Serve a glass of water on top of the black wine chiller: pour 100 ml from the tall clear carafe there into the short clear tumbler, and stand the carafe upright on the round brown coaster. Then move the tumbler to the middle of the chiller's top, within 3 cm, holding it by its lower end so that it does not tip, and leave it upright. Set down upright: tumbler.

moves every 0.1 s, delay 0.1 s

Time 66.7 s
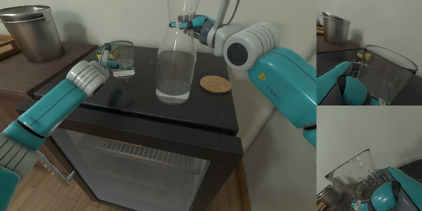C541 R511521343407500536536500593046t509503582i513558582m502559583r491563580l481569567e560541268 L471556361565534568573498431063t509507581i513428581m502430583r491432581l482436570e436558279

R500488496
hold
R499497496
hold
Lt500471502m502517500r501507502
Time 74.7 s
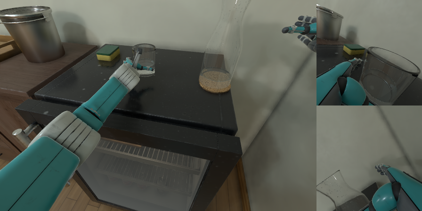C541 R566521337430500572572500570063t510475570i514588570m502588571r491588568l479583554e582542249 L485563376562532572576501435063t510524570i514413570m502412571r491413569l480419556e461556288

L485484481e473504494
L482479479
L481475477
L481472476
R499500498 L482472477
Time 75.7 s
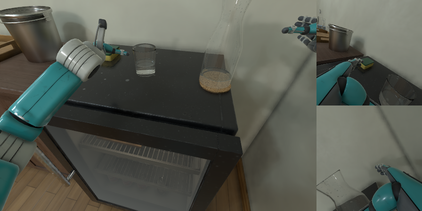C541 R566521337430500572572500570063t510475570i514588570m502588571r491588568l479583554e582542249 L471542359562532572576501435063t510525570i514412570m502412571r491412569l480418555e436555281

hold
Ll500499499
hold
hold
hold
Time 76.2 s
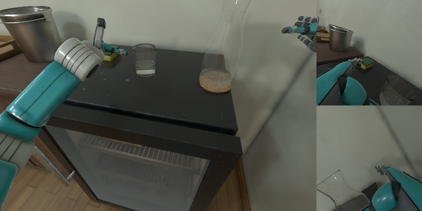C541 R566521337430500572572500570063t510475570i514588570m502588571r491588568l479583554e582542249 L470542358562532572576501435063t510525570i514412570m502412571r491412569l480417554e436555281

L501499499
hold
hold
hold
hold
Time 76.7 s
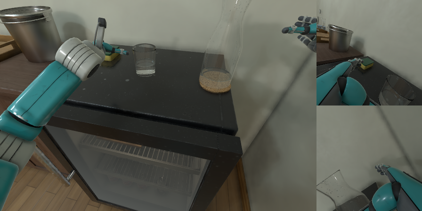C541 R566521337430500572572500570063t510475570i514588570m502588571r491588568l479583554e582542249 L471542358562532572576501435063t510525570i514412570m502412571r491412569l480417554e436555281

hold
hold
hold
hold
hold
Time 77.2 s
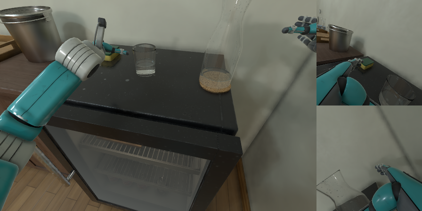C541 R566521337430500572572500570063t510475570i514588570m502588571r491588568l479583554e582542249 L471542358562532572576501435063t510525570i514412570m502412571r491412569l480417554e436555281

hold
hold
hold
hold
hold
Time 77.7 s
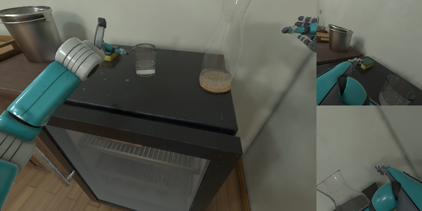C541 R566521337430500572572500570063t510475570i514588570m502588571r491588568l479583554e582542249 L471542358562532572576501435063t510525570i514412570m502412571r491412569l480417554e436555281

hold
hold
hold
hold
hold
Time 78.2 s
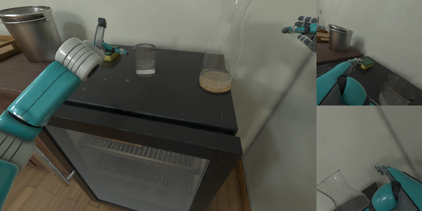C541 R566521337430500572572500570063t510475570i514588570m502588571r491588568l479583554e582542249 L471542358562532572576501435063t510525570i514412570m502412571r491412569l480417554e436555281

done
